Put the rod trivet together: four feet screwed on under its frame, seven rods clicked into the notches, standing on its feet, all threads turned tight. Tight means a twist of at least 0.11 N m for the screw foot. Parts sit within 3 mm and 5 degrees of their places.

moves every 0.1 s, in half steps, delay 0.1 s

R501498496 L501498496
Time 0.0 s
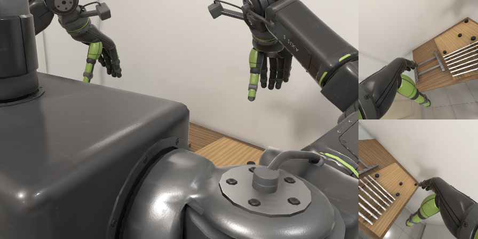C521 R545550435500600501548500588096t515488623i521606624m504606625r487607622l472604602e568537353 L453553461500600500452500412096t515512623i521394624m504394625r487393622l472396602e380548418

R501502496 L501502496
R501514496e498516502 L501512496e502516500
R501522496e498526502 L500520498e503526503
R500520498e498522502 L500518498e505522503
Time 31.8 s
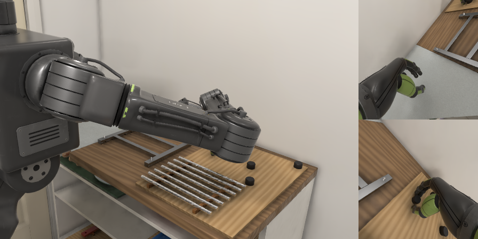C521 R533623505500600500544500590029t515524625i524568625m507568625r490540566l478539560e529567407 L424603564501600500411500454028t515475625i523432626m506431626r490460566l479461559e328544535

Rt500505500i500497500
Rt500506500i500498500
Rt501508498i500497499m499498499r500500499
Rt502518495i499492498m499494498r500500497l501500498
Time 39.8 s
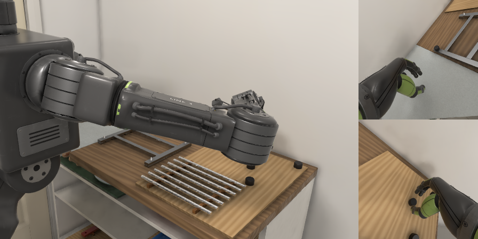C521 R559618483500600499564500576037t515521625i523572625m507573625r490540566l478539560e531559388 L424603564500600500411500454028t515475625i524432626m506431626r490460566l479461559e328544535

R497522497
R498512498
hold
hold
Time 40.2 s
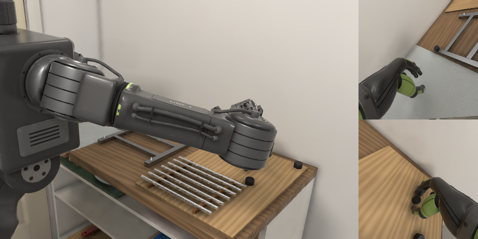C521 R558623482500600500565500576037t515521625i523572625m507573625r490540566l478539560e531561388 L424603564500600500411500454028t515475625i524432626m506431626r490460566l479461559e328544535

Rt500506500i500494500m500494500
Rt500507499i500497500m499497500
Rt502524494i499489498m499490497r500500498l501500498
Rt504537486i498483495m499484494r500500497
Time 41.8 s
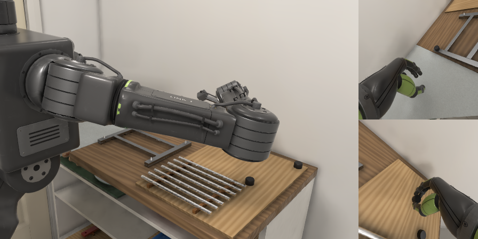C521 R545611486501600500561500580018t515532623i524565625m506565625r490541557l479541552e531557389 L424603564500600500411500454028t515475625i523432626m506431626r490460566l479461559e328544535

R397500533500488500500r499501499
R397498531500488500500t502519493
R395498531500488502500t502522492i499488496m500489496r500501499
R395498531500488502500t502523491
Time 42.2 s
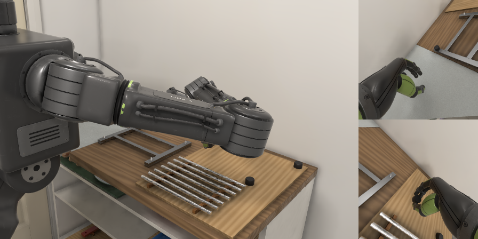C521 R523612494501600500553500585017t515533623i523565625m505565624r490542556l478542551e531559397 L424603565500600500411500454028t515475625i523432626m506431626r490460566l479461559e328544535

R397498533500488500500m500489495
R395498533500488500500r500501500e487512569
R397498531500488500500e483510572
R397496531500488500500e478510575
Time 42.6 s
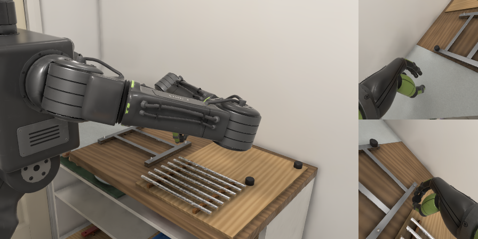C521 R503612500501600500546500589017t515533623i524565625m505565624r490543556l478542551e529563410 L424603565500600500411500454028t515475625i523432626m506431626r490460566l479461559e328544535

R395498531500488502500
R397498531500486500500
R398498529500486500500
R398498529502488500500e455510576
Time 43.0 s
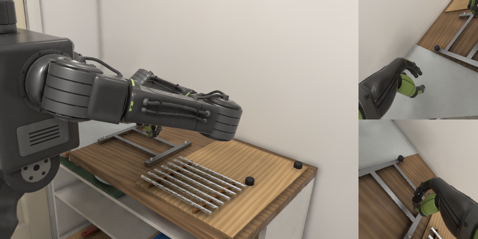C521 R478611509501600500536500593017t515533623i524564625m505565624r490543556l478542551e523566427 L424603565500600500411500454028t515475625i523432626m506431626r490460566l479461559e328544535

R397498531502488500500e449506577
R397498531500488500500e443506576
R398498529500488500500e440504571
R400498530502488500500
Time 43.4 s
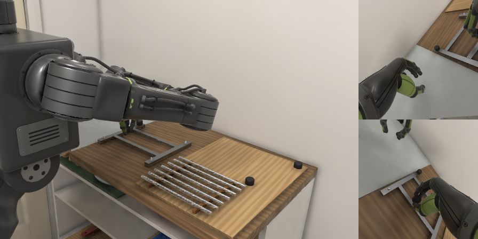C521 R455612516501600500528500596017t515533623i524564625m505565624r490543556l478542551e512568444 L424603565500600500411500454028t515475625i523432626m506431626r490460566l479461559e328544535

R404498529502488500500
R431514518
R463528509500496500500
R487522501
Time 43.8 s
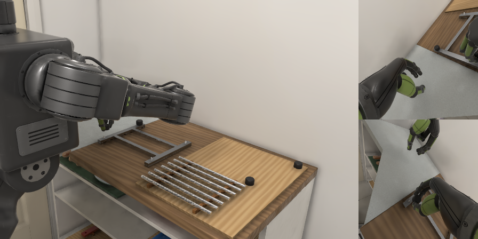C521 R438614521501600500521500598017t515533623i524564625m505565624r490543556l478542551e499569456 L424603565501600500411500454028t515475625i523432626m506431626r490460566l479461559e328544535

Rt504523491m500489496
R501498496502500502500
hold
hold
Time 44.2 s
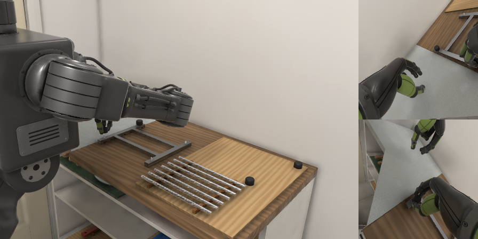C521 R437616522500600500521500598017t516533623i524565625m506565624r490543556l478542551e498571456 L424603565500600500411500454028t515475625i523432626m506431626r490460566l479461559e328544535

R499508496
R498516491
R500518492
R501514496
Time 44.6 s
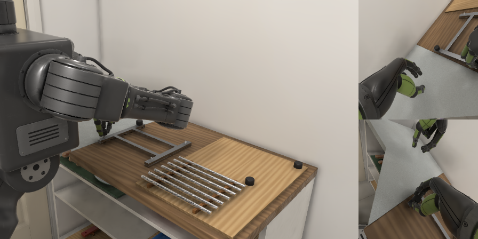C521 R437618521500600500521500598017t516533623i524565625m506565624r490543556l478542551e498573455 L424603565501600500411500454028t515475625i524432626m506431626r490460566l479461559e328544535

R500506498
hold
hold
Rt501512496i499494498m500495498
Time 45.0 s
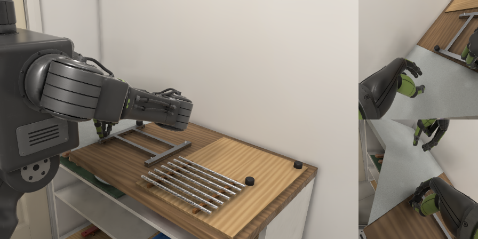C521 R437620521500600500521500598017t516533623i524565625m506565624r490543556l478542551e498574455 L424603565501600500411500454028t515475625i523432626m506431626r490460566l479461559e328544535

Rt500501500i500500501m500499500
Rt500498500i500502500m500502500
R500498498t500496500i500504500m500504500
R501476496t500492500i500506499m500507500r500499502l500499501
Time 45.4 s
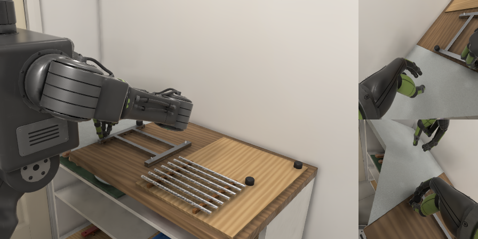C521 R437620521500600500521500598021t516530623i524567625m505566624r490543556l478542551e498574455 L424603565501600500411500454028t515475625i523432626m506431626r490460566l479461559e328544535

R508452493500502500500t499491501i500506500m500507501r500497504l501497503e509472508
R537454479500512498500t499494501i500503500m501503501r500499505l501498505e526472493
R567472463500522500500r500499503
R586486453500528500500r500500502l500500502
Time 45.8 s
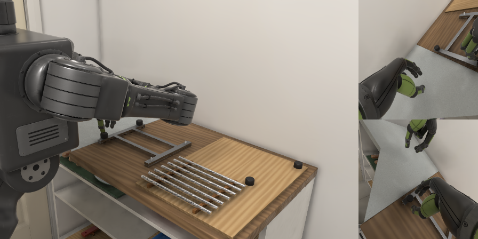C521 R442612518501600500526499596036t515522624i524572625m506573625r490541560l479539555e500570455 L424603565501600500411500454028t515475625i524432626m506431626r490460566l479461559e328544535

R592496450500530500500r500500502l500500502
R594498451500530500500r500500502e551498443
R594500451498530500500r500500502e549494441
R592500450498530500500r500500502l500500502e546496438
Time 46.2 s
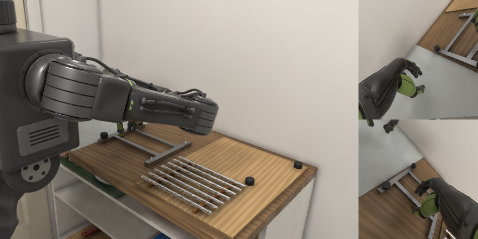C521 R462611508500600501547499588036t515521624i524572625m506572625r490541563l478539557e512570443 L424603565501600500411500454028t515475625i524432626m506431626r490460566l479461559e328544535

R592500450500530500500r500500502e540498435
R594498451500530500500r500500502e539494431
R592498450498530500500l501500501e535492432
R593500448498530500500r500499501e529494431
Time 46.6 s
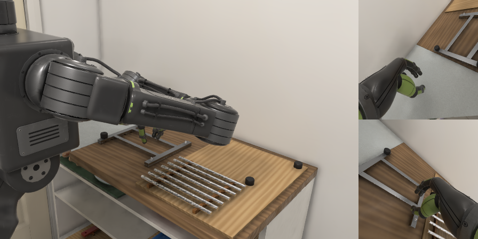C521 R482612498500600500566500575036t515521624i524572625m506572625r490541565l478539559e522569428 L424603565501600500411500454028t515475625i524432626m506431626r490460566l479461559e328544535

R594500451500530498500e528490428
R594500451500530498500
R594498451500532500500
R592498450500532500500
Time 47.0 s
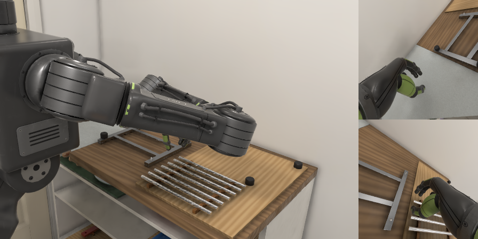C521 R503612487500600500581500559036t515521624i524572625m506572625r490540566l479539559e528567412 L424603565501600500411500454028t515475625i524432626m506431626r490460566l479461559e328544535

R593500448498530500500
R595500449498530500500e509480439
R592498450500530500500e506480444
R594498451500530498500e503484447
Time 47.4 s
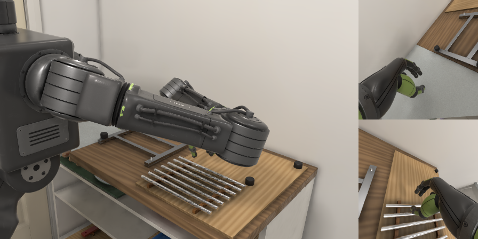C521 R523612476500600499592500538036t515521624i524572625m506572625r490540566l479539559e530564397 L424603565501600500411500454028t515475625i523432626m506431626r490460566l479461559e328544535

R592500450500530498500e502482453
R592498452500530500500
R590498452500528500500
R574500459500524498500
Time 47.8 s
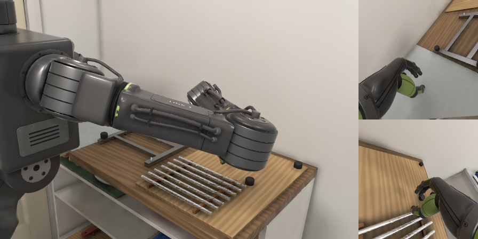C521 R541612468500600500598500519036t515521624i524572625m506572625r490540566l479539559e531560387 L424603564500600500411500454028t515475625i524432626m506431626r490460566l479461559e328544535

R554498469500518498500
R530498484500510500500
R509498494500504500500
hold
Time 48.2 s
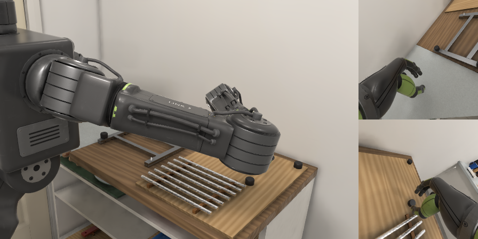C521 R553612461500600500600500506036t515521624i524572625m506572625r490540566l479539559e530559382 L424603564500600500411500454028t515475625i524432626m506431626r490460566l479461559e328544535

hold
R497514495
R498530491500500498500
R498536489
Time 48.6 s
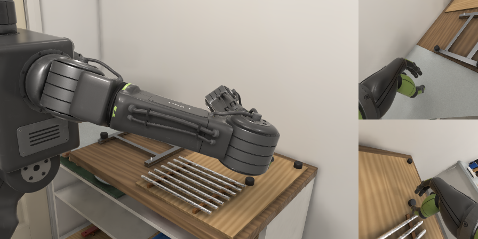C521 R553615460500600500600500505036t515521624i524572625m506572625r490540566l479539559e530560382 L424603564500600500411500454028t515475625i524432626m506431626r490460566l479461559e328544535

R498532491
R497528493
R498522498
R498512500
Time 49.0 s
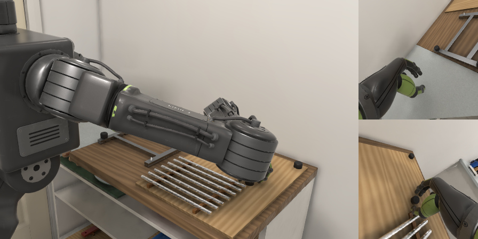C521 R553622459501600500600499505036t515521624i524572625m506572625r490540566l479539559e529562381 L424603564500600500411500454028t515475625i524432626m506431626r490460566l479461559e328544535

hold
Rt500499500
hold
Rt500504500i500495500m500495500
Ri500490500
Ri500496500m500495500
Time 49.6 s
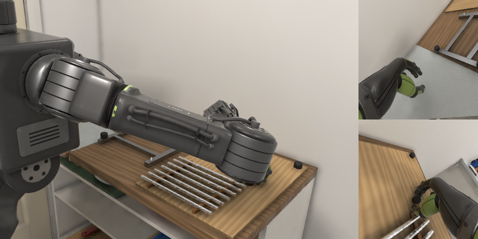C521 R553623459500600500600500505031t515523624i524570625m506570625r490540566l479539559e529563381 L424603564500600500411500454028t515475625i523432626m506431626r490460566l479461559e328544535

Rt500504500i499496500m500495500
Rt500504500i499497500m500495500
Rt500504500i500497500
Rt500505500
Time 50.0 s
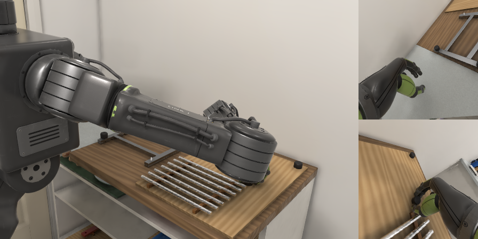C521 R553623459500600500600500505022t515526625i523563625m506564625r490540566l479539559e529563381 L424603564500600500411500454028t515475625i524432626m506431626r490460566l479461559e328544535

Rt501513497i499495499m500494498r500500499l500500499
Rt502525492i498489497m499489495r500500497l500500498
Rt502527490i498488496m499487494l501500497
Rt502521492i499490496m499489495r500500497
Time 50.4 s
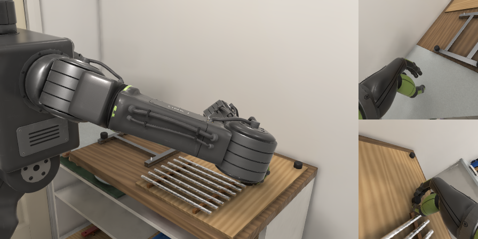C521 R553623459501600500600500505018t516530624i523562625m506563625r490540564l479539558e529563381 L424603564500600500411500454028t515475625i524432626m506431626r490460566l479461559e328544535

Rt501517495i499491497m500490496r500500497l501501497
Rt500511497i499494498m500492497r500500497
Rt500510498r500500497l500500498
R500494498i499495499m500493498r500500497l500500498
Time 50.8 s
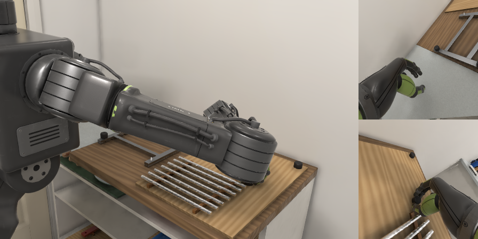C521 R553623459501600500600499505018t516529624i524562625m506563625r490540561l479540555e529563381 L424603564500600500411500454028t515475625i523432626m506431626r490460566l479461559e328544535

R498476498t500510498l500500498
R498454502500498500500i499496499m500494498r500501498l500501498
R489444512500494500500t500509498i499497499m500495498
R479450524500488500500t500508498l500501499e507482516
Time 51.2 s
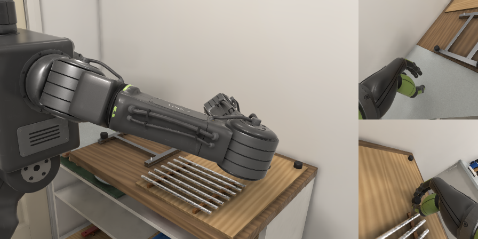C521 R553618459500600500600500506019t515528625i524561625m506563626r491540558l479540552e529561381 L424603564500600500411500454028t515475625i523432626m506431626r490460566l479461559e328544535

R464468545500476500500t499507498i500498499m500496498r499502499l500501500
R452488561500468500500m500496499r499502500
R444498570500466500500t500506499i500498500r499501501l500500501
R444498570500466500500t500508498i499497499m499495498r500500501
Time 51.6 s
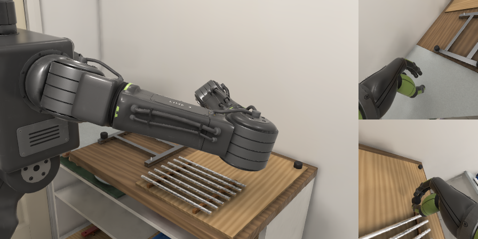C521 R544611470501600500597500525020t515528624i524562625m507563626r490542557l478541552e531560386 L424603564500600500411500454028t515475625i523432626m506431626r490460566l479461559e328544535

R444498570500466500500t501509498m499494498
R445498568500466500500t501508498i499497499r500500499e499504553
R445498568502466500500m500495498e497504553
R445498568502466500500e495506552
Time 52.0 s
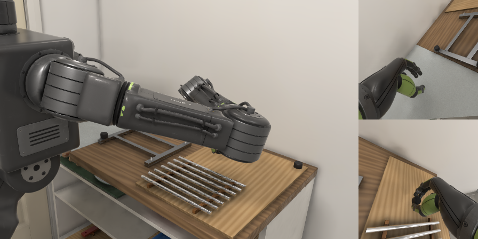C521 R532611486501600499587500548019t515528624i524562625m506563626r490542558l478541553e531562398 L424603565500600500411500454028t515475625i523432626m506431626r490460566l479461559e328544535

R445498568502466500500e493506554
R445496568502466500500e490504555
R445498568500464500500e488504557
R445500566500464500500e486504556
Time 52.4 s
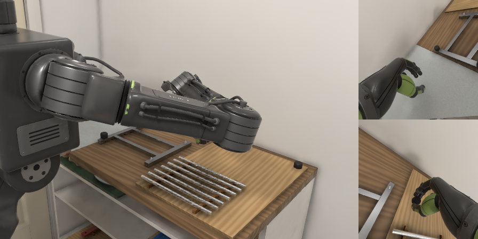C521 R520611502501600500572500569019t515528624i524562625m506563626r490542557l478541553e529563410 L424603565500600500411500454028t515475625i524432626m506431626r490460566l479461559e328543535

R447498564502466500500t499509498m500494498r500501499l500501499e484502554
R450500561502470500500t499511497i499496499e483502552
R466514542502480500500t499512497i499495499m500493497
R484528517502490500500t500512497
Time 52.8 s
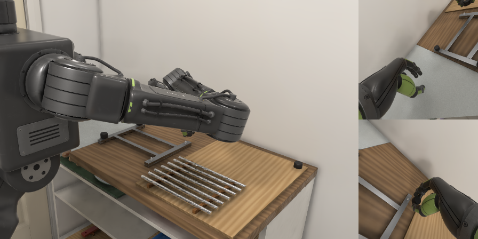C521 R509612516501600500553500585019t515528624i523562625m506563626r490543557l478542552e526564422 L424603565500600500411500454028t515475625i524432626m506431626r490460566l479461559e328543535

R496522501502496500500r500500499l500500499
Rt501511498i500496499
R500500498t500507498i500498499m500495498
Rr500500501l501500501
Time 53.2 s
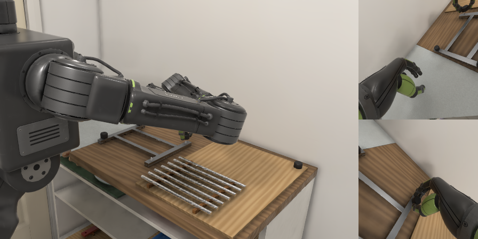C521 R508616517501600500551499586019t515528624i524561625m506563625r490543556l478542551e525566423 L424603565500600500411500454028t515475625i524432626m506431626r490460566l479461559e328543535

Rt500506499i500499500m500496499r500500502l501499502
R500506500t500507499
R502516500t500509498i499497499m500495498
R502518500
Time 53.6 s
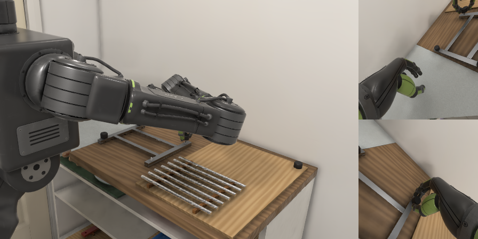C521 R508617517501600500551499586020t515528625i524562626m506563626r490543558l478541552e524566424 L424603565501600500411500454028t515475625i524432626m506431626r490460566l479461559e328543535

R502514498t500507498
R500506498i500498499
hold
Rt501509498
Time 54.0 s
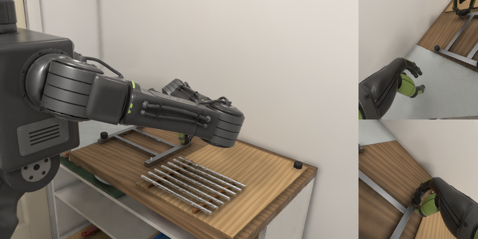C521 R508620518501600500551499586019t515528624i524562625m506563625r490543558l478541552e524568424 L424603565500600500411500454028t515475625i523432626m506431626r490460566l479461559e328543535

Rt501511498i499497500m499494498r500500499l500500499
Rt501508498m500495498
Rt500503500i500499500m500498500l500501500
Rt500498500i500501499m500501500r500500501l500500501
Rt500497500i500504500m500503500
R500494498t500495500i500506500m500505500
R501474496t500493499i500508500m500509499r500498503l501499502
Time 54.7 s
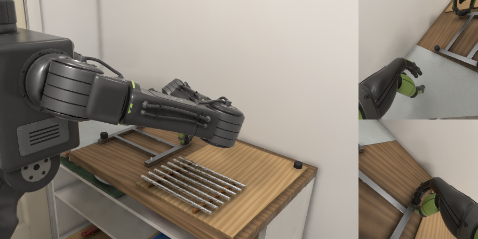C521 R508620518501600500551499586023t515526625i524563625m506564626r490542558l478541553e524568424 L424603565500600500411500454028t515475625i524432626m506431626r490460566l479461559e328543535

R507454495t500496500i500506500m500507500r500498504l501499504
R538456486500504500500t500499500i500504500m500504500r500499502l500500503
R571472472498508500500r500500502l500500503
R591486466500508500500r500500502e519482457
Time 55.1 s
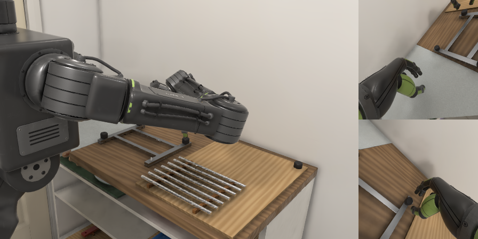C521 R514613516501600500553499585036t515521625i524571625m506573625r490541561l478540556e525565422 L424603565501600500411500454028t515475625i523432626m506431626r490460566l479461559e328543535

R595494465500508500500e517482457
R595498465500510500500r500500502l500500501e513490460
R595498465500510500500r500500502e510492463
R595500465500508500500r500500502l500500501e509492467
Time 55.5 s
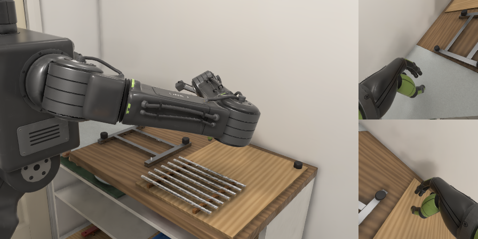C521 R534612509501600500558500581036t515521625i524572625m506573625r490540564l478540558e529562413 L424603564501600500411500454028t515475625i523432626m506431626r490460566l479461559e328543535

R595498465500508500500r500500502e507490475
R595500465500510500500
R595498467500510498500l501499501
R595500465500510498500
